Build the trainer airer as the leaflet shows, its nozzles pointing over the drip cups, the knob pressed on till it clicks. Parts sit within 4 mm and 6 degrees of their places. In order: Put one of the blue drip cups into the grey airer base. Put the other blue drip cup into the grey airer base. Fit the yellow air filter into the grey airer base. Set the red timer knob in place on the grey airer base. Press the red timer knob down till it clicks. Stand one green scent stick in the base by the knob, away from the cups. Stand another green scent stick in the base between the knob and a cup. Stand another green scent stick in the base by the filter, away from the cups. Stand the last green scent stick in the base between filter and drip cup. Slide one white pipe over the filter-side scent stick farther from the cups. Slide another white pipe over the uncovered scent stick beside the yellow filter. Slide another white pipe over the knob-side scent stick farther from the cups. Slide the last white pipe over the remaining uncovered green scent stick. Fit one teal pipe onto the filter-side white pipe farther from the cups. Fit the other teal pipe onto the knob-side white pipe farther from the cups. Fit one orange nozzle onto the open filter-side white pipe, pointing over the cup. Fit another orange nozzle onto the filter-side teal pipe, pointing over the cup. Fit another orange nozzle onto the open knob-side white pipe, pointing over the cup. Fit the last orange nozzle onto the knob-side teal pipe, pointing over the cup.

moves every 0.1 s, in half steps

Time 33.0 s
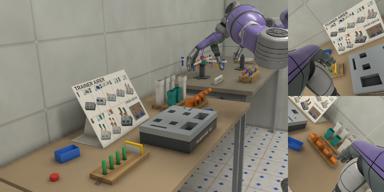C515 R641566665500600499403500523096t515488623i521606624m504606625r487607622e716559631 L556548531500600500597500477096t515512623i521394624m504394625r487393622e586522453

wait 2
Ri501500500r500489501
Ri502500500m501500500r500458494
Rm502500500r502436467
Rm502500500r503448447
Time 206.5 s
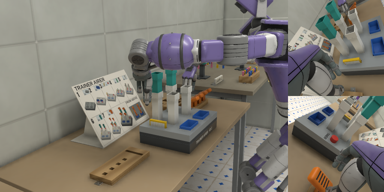C515 R560604649500600500447500415044t515517624i523577625m506577625r490540566e635549705 L499575519500600500497500400020t515471624i523436626m506436625r490460566e566526480

R500558500
R500552500
R500544500
R500528500
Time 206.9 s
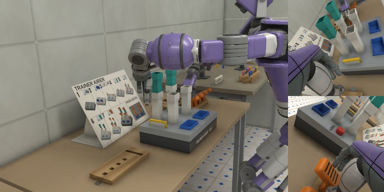C515 R560615649500600500447500415044t515517624i523577625m506577625r490540566e635553704 L499575519500600500497500400020t515471624i523436626m506436625r490460566e566526480

hold
R500500500
hold
Rt500503500i500498500m500498500
Rt500505500i500496500m500496500
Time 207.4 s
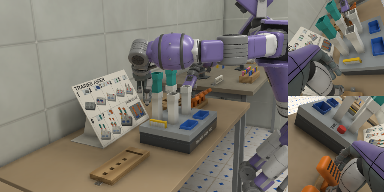C515 R560616649500600500447500415042t515519624i523576625m506576625r490540566e635554704 L499575519500600500497500400020t515471624i523436626m506436625r490460566e566526480

Ri500496500
Rt500504500i500496500m500496500
Rt500503500i500496500m500496500
Rt500498500i500501500m500499500
Rt500509498i500497499m500497499r500500499
Rt501520495i499492498m500492497r500500497
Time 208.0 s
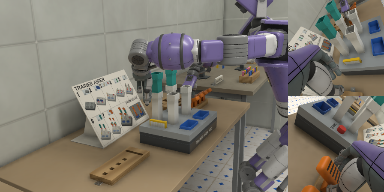C515 R560616649500600500447500415035t515522624i524572625m506572625r490540566e635554704 L499575519500600500497500400020t515471624i523436626m506436625r490460566e566526480

R500496500t502528492i499487497m499488496
R500478500i499487497r500500497
R500454500i499486497m499486496r500500497
R500420500
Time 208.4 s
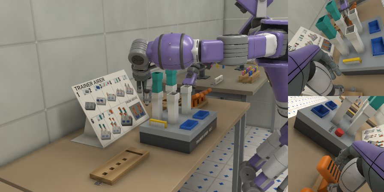C515 R560610649500600500447500415032t515524624i524571625m506571625r490540561e635552704 L499575519500600500497500400020t515471624i523436626m506436625r490460566e566526480

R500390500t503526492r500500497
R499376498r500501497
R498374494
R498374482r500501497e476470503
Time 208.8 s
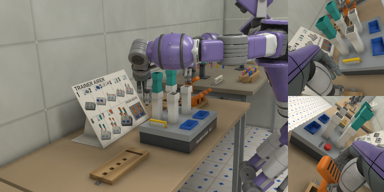C515 R560584648499600500447500415032t515524624i524571625m506571625r490541558e635545706 L499575519500600500497500400020t515471624i523436626m506436625r490460566e566526480

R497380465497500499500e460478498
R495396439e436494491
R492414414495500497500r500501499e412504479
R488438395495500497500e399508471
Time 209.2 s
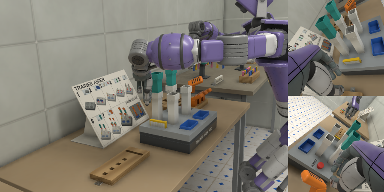C515 R559564634501600498447499415000t517545618i523560622m506560622r490542556e623542704 L499575519500600500497500400020t515471624i523436626m506436625r490460566e566526480

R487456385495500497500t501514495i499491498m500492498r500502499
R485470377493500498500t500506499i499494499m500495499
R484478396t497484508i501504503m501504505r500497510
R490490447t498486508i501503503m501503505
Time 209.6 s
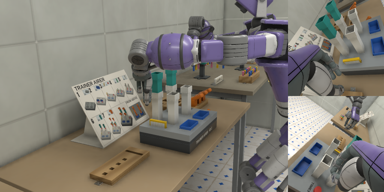C515 R556558612502600495447497415001t516543621i523560624m506558624r490541560e600544694 L499575519500600500497500400020t515471624i523436626m506436625r490460566e566526480

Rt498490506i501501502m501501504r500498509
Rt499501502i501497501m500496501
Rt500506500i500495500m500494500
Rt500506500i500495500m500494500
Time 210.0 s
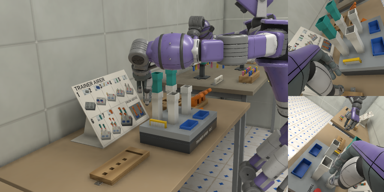C515 R556558612502600495447496416001t515540625i524557626m506554626r490540566e599544693 L499575519500600500497500400020t515471624i523436626m506436625r490460566e566526480

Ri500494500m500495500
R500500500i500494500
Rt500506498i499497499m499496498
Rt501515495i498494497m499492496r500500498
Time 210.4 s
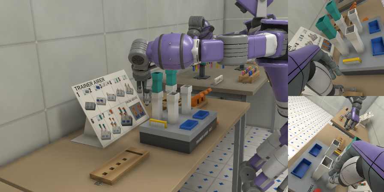C515 R556558612502600495447496416000t515543625i523552626m506551626r490540566e599544693 L499575519500600500497500400020t515471624i523436626m506436625r490460566e566526480

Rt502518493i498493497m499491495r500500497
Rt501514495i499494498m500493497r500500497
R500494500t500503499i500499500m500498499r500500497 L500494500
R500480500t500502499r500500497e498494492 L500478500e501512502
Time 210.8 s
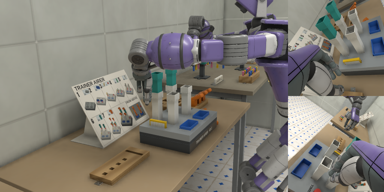C515 R556557612502600495447496415000t515544625i524552626m507551626r490540562e599543693 L499575519500600500497500400020t515471624i523436626m506436625r490460566e566526480

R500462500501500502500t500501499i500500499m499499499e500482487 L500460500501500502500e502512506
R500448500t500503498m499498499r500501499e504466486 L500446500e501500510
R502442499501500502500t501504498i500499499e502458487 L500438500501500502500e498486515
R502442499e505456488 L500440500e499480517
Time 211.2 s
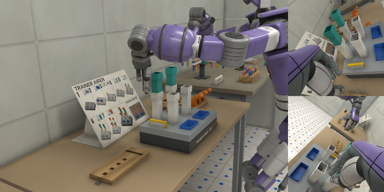C515 R556545611500600495447496415000t515544624i524553625m506551626r490541561e599537691 L499562519498600501497501400020t515471624i523436626m506436625r490460566e566526482

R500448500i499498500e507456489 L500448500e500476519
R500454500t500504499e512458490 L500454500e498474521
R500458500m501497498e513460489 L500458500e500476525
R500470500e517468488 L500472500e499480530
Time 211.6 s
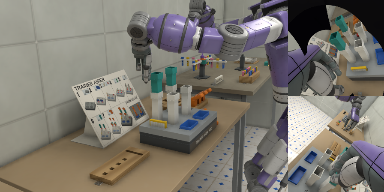C515 R556536611500600495447496415000t515543624i523553625m506551625r490541561e601529689 L499553519498600501497501400020t515471624i523436626m506436625r490460566e566521487

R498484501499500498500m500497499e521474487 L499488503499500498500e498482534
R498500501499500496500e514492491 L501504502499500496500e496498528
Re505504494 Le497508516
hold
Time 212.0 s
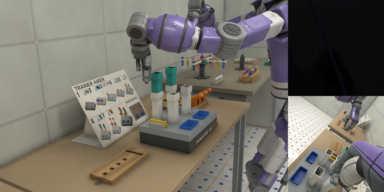C515 R556536612502600494447496416000t515543624i523553625m506550626r490541561e604527687 L499554519501600500497500400020t515471624i523436626m506436625r490460566e565520492

Rm500498499 L497490499
hold
R501502502500502500500t500503499i500499499m500499499
R503512503495510497500t500494500i501506500m500508500r500499502
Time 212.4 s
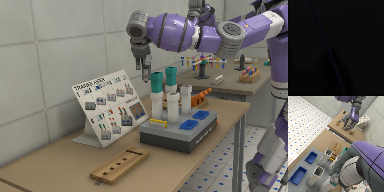C515 R556536612502600494446496416000t515543624i523553625m506551626r490541561e604526687 L499553519500600500497500400020t515471624i523436626m506436625r490460566e565520492

R506526505489518493500t500481501i502517501m500516501r500499504
R511542509482528489500t499475501i501521501m500524500r500499505
R514554512477538486500i499518500
R518560511474542485500t500489499m500511499
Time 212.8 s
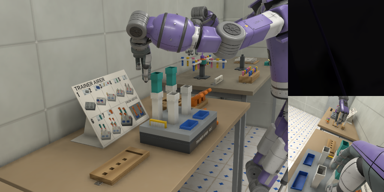C515 R558546613507598480428491431039t515520625i524574626m506574626r490540566e613532691 L499553519500600500497500400020t515471624i523436626m506436625r490460566e565520492

R518562511474544483500
R518566511474544483500i500501500
R519566513474544483500t500499500
R521566512474546483500
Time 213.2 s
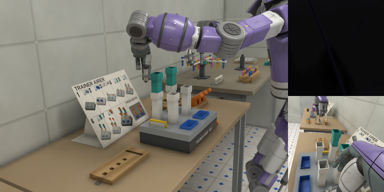C515 R562559615509591459409491459044t515517624i524576626m506576625r490540566e629539695 L499553519500600500497500400020t515471624i523436626m506436625r490460566e565519492

R519564513474544485500
R520568510472546486500
R520566510472544486500
R520568510474544483500
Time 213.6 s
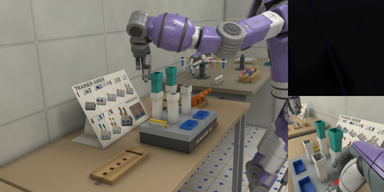C515 R566572616502580440400496491044t515517624i524576626m506576625r490540566e645542696 L499553519500600500497500400020t515471624i523436626m506436625r490460566e565519492

R520566510474544483500
R520568510474546483500
R522568510472546484500
R521566508474544483500
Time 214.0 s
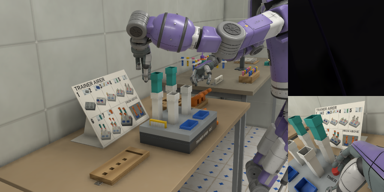C515 R570586618490567427403510522044t515517624i524576626m506576625r490540566e659548691 L499553519500600500497500400020t515471624i523436626m506436625r490460566e565519492

R521566508474544483500
R521568508474546483500
R522568510474544483500
R524570509474546483500
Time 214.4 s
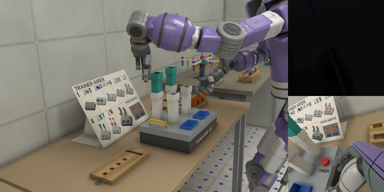C515 R574599619473555421417528548044t515517624i524576626m506576625r490540566e674558679 L499553519500600500497500400020t515471624i523436626m506436625r490460566e565519492

R521568508476542484500
R518572505479538486500
R516574505481532487500e534526433
R511570503487524492500e518520450
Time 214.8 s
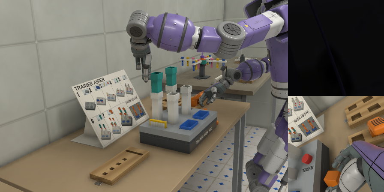C515 R577613621458546422434543562044t515517624i524576626m506576625r490540566e684564663 L499553519500600500497500400020t515471624i523436626m506436625r490460566e565520492

R507564502492514496500e506516465
R503558501497508497500e497514476
R500544500
R500522500
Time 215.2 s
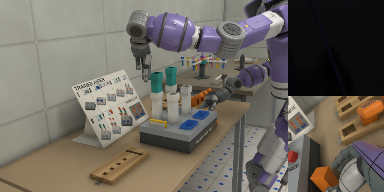C515 R577624621454545423438546564044t515517624i524576626m506576625r490540566e684567658 L499553519500600500497500400020t515471624i523436626m506436625r490460566e565520492

R500506500500500500500
R500500500
hold
R497502497
R492506488
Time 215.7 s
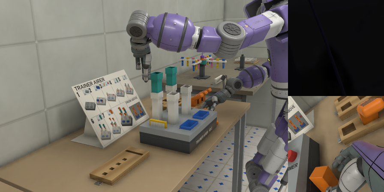C515 R577625620454545423438546564044t515517624i524576626m506576625r490540566e684568658 L499553519500600500497500400020t515471624i523436626m506436625r490460566e565520492

R489512478
R488514474
R487514477
R488512481
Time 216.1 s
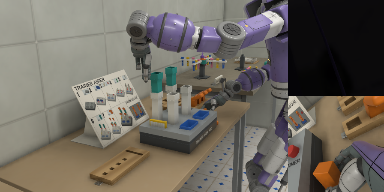C515 R574627615454545423438546564044t515517624i524576626m506576625r490540566e681571653 L499553519500600500497500400020t515471624i523436626m506436625r490460566e565520492

R491510486
R495504491
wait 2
Rt500501500i500498500m500499500
Rt500505500i500494500m500495500
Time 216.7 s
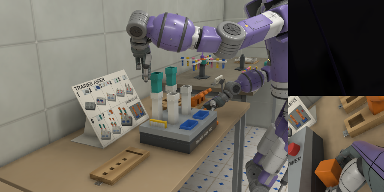C515 R573628614454545423438546564044t515517624i524576626m506576625r490540566e680572651 L499553519500600500497500400020t515471624i523436626m506436625r490460566e565520492

hold
Rt500505500i500494500m500495500
Rt500504500i500494500m500495500
Rt500504500i500494500m500495500
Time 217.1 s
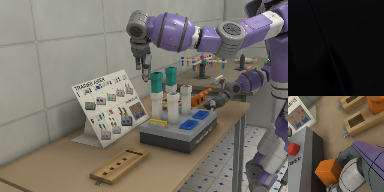C515 R573628614454545423438546564032t515523624i524569626m506570625r490540566e680572651 L499553519500600500497500400020t515471624i523436626m506436625r490460566e565520492

Rt500504500i500494500m500495500
Rt500499500i500500499m500495500
Rt500507499i499495499m500497499
Rt501519495i499490497m500494497r500500497
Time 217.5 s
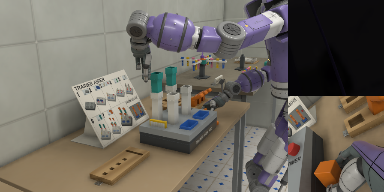C515 R573628614454545423438546564030t515522625i524566625m506566626r490540566e680572651 L499553519500600500497500400020t515471624i523436626m506436625r490460566e565520492

Rt503530491i498486496m500490495
R500484500t503530490i498485495m499488495r500500497
R503464501502498499500i498484495m499487495r500500497
R503452503516490497500r500500497
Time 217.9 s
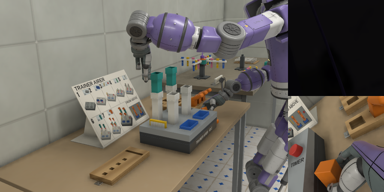C515 R574625614455545423438546564026t515525624i524566626m506566625r490540562e681571652 L499553519500600500497500400020t515471624i523436626m506436625r490460566e565520492

R504454507532482494500
R504462507542478493500r500500497
R506474506544476493500
R506480506546474492500e474500529
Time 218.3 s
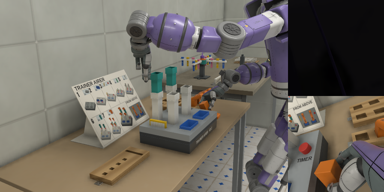C515 R575618616468566432431532565026t515525624i524566626m506566625r490540559e680571655 L499553519500600500497500400020t515471624i523436626m506436625r490460566e565520492

R508484506547472489500r500501498
R508488506547472489500
R508492506546474492500
R508492506548474491500t504529490r500501499
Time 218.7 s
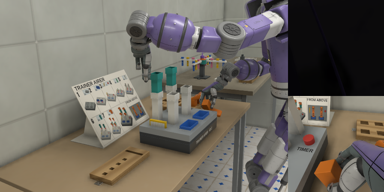C515 R578616618484587454420516558026t515525624i524566626m506566625r490541557e674571659 L499553519500600500497500400020t515471624i523436626m506436625r490460566e565520492

R508494504545474490500
R507496502547474489500
R509498503548474491500r500501499
R509498503546474492500
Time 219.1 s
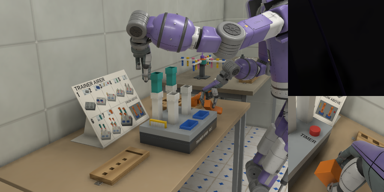C515 R580616620496599484411504546026t515525624i524566626m506566625r490542556e667573659 L499553519500600500497500400020t515471624i523436626m506436625r490460566e565520492

R511500503547474489500e466508498
R509504501545474490500
R509506501545474490500
R509510501543476491500
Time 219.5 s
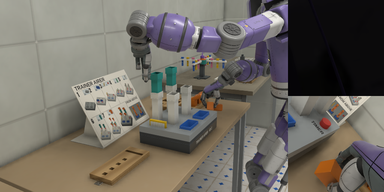C515 R582616622503599517404498529026t515525624i524566626m506566625r490543555e661575658 L499553519500600500497500400020t515471624i523436626m506436625r490460566e565520492

R511512503539478492500
R509522503537478492500
R509536503539478492500
R507544502530484495500
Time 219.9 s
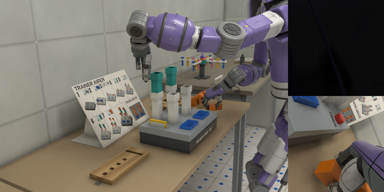C515 R584620624503590544401497512026t515525624i524566626m506566625r490543555e657576656 L499553519500600500497500400020t515471624i523436626m506436625r490460566e565520492

R504546501e492502496
R502532499502498499500
R500516500
hold
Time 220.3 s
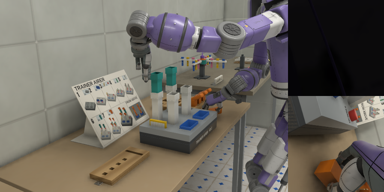C515 R585627624502586550400498508026t515525624i524566626m506566625r490543555e657577656 L499553519500600500497500400020t515471624i523436626m506436625r490460566e565520492

hold
R499506498
R497514497501500502500
R497516497
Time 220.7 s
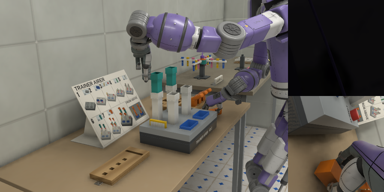C515 R584629624502587550400498508026t515525624i524566626m506566625r490543555e656577655 L499553519500600500497500400020t515471624i523436626m506436625r490460566e565520492

R499512498
hold
hold
hold
Rt502515497i499492498m500493498
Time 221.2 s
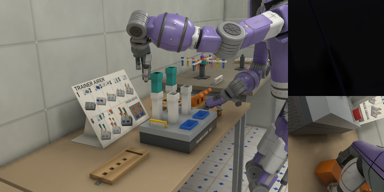C515 R584630623502586550400497508026t515525624i524566626m506566625r490543555e656577655 L499553519500600500497500400020t515471624i523436626m506436625r490460566e565520492

Rt500499500i500499500m500499500
Ri500501500m500501500
Rt500499500i500502500m500502500
Rt500499500i500503500m500502500
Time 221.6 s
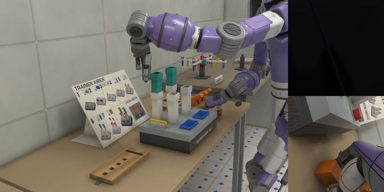C515 R584630623502586550400497508031t514522625i524568626m506568625r490543555e656577655 L499553519500600500497500400020t515471624i523436626m506436625r490460566e565520492

Rt500498500i500503500m500503500
Rt501493500i500509500m500508500r500499504
Rt501495500r500499505
Ri499505500r500499505
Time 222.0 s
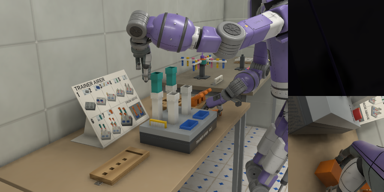C515 R584630623502586550400497508044t515517625i524576626m506576625r490542559e657577655 L499553519500600500497500400020t515471624i523436626m506436625r490460566e565520492

Rr500499506
Rr500499505
Rr500499504
Rt500501500r500499502
hold
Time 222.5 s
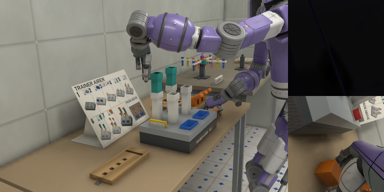C515 R584630623502586550400497508044t515517625i523576626m506576625r490540566e657577655 L499553519500600500497500400020t515471624i523436626m506436625r490460566e565520492

Rr500500501
hold
R499494496
R499482490
R499470484
R500464479
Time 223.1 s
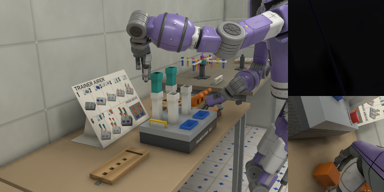C515 R584627622502587550400497508044t515517625i523576626m506576625r490540566e656577654 L499553519500600500497500400020t515471624i523436626m506436625r490460566e565520492

R500456481
R500446485
R500444492e489502497
R499448496e487500500
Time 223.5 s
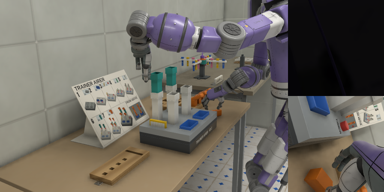C515 R584617618502587550400497508044t515517625i523576626m506576625r490540566e655578652 L499553519500600500497500400020t515471624i523436626m506436625r490460566e565520492

R500460500
R502480499500502500500
hold
hold
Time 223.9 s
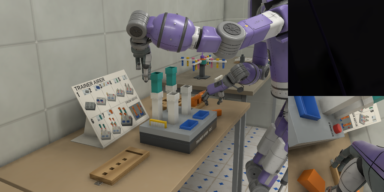C515 R584611618502587550400497509044t515517625i523576626m506576625r490540566e654578651 L499553519500600500497500400020t515471624i523436626m506436625r490460566e565519492

hold
R500502506488500502500
R499502511475498501500
R502502518465498503500
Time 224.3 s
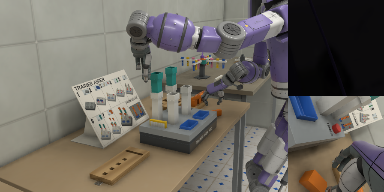C515 R584612619501592540400497509044t515517625i523576626m506576625r490540566e656577654 L499553519500600500497500400020t515471624i523436626m506436625r490460566e565519492

R502504520457498503500
R501506525451500503500
R501506525448500502500
R501506525446498502500e533438586
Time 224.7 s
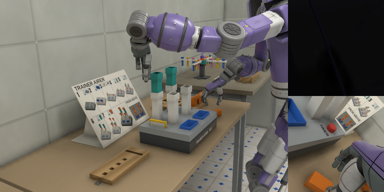C515 R585613623500600506400499509044t515517625i523576626m506576625r490540566e664569668 L499553519500600500497500400020t515471624i523436626m506436625r490460566e565519492

R501508525445498505500e531430585
R501510525445500505500e528428577
R503514524446500502500e522432564
R503518522451498503500
